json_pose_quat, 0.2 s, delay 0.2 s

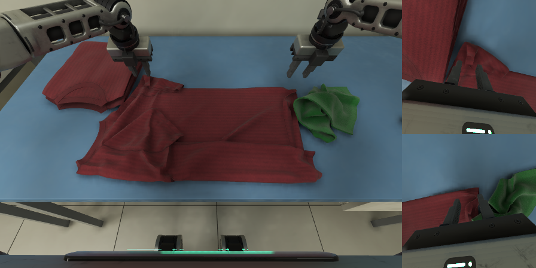R 595 -308 890, 20 -1 -98, -2 -100 0, 40. L 620 199 875, 24 1 -97, 2 -100 0, 33. Base. Head 0 56. Camera 111 0 1262, 56 0 -83, 0 -100 0
{"right": {"position": [0.595, -0.308, 0.890], "rotation": [0.002, 0.995, -0.008, 0.100], "gripper": 0.040}, "left": {"position": [0.620, 0.199, 0.875], "rotation": [0.002, -0.992, -0.008, -0.122], "gripper": 0.033}, "base": [0.000, 0.000, 0.000], "head": [0.001, 0.979]}

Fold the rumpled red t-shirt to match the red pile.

{"right": {"position": [0.598, -0.310, 0.889], "rotation": [0.001, 0.995, -0.004, 0.104]}, "left": {"position": [0.625, 0.195, 0.874], "rotation": [0.002, -0.992, 0.005, -0.129]}}
